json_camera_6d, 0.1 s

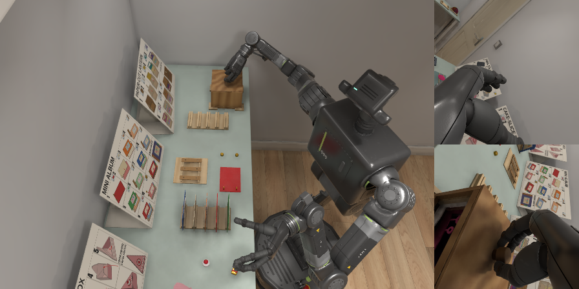R 54 -339 1835, -56 40 72, -23 76 -60, 18, tips 15 29 124, 24 62 125, 6 62 125, -10 43 56, -22 42 51. L 55 251 940, -100 -4 1, 3 -76 65, 96, tips 15 12 123, 21 -106 124, 4 -106 125, -13 -107 122, -28 -104 102. Base. Camera 1393, 1 -61 -79
{"right": {"position": [0.054, -0.339, 1.835], "rotation": [0.795, 0.504, 0.336, -0.228, 0.763, -0.605], "gripper": 0.018, "thumb": [0.015, 0.029, 0.124], "index": [0.024, 0.062, 0.125], "middle": [0.006, 0.062, 0.125], "ring": [-0.010, 0.043, 0.056], "little": [-0.022, 0.042, 0.051]}, "left": {"position": [0.055, 0.251, 0.940], "rotation": [0.018, -0.647, -0.762, 0.034, -0.761, 0.648], "gripper": 0.096, "thumb": [0.015, 0.012, 0.123], "index": [0.021, -0.106, 0.124], "middle": [0.004, -0.106, 0.125], "ring": [-0.013, -0.107, 0.122], "little": [-0.028, -0.104, 0.102]}, "base": [0.000, 0.000, 0.000]}

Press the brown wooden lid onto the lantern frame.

{"right": {"position": [0.054, -0.339, 1.837], "rotation": [0.795, 0.504, 0.336, -0.228, 0.763, -0.605], "gripper": 0.004, "thumb": [0.019, 0.058, 0.113], "index": [0.021, 0.046, 0.119], "middle": [0.005, 0.049, 0.119], "ring": [-0.011, 0.042, 0.056], "little": [-0.022, 0.042, 0.051]}, "left": {"position": [0.055, 0.251, 0.940], "rotation": [0.018, -0.648, -0.762, 0.034, -0.761, 0.648], "gripper": 0.096, "thumb": [0.015, 0.012, 0.123], "index": [0.021, -0.106, 0.124], "middle": [0.004, -0.106, 0.125], "ring": [-0.013, -0.107, 0.122], "little": [-0.028, -0.104, 0.102]}, "base": [0.000, 0.000, 0.000]}
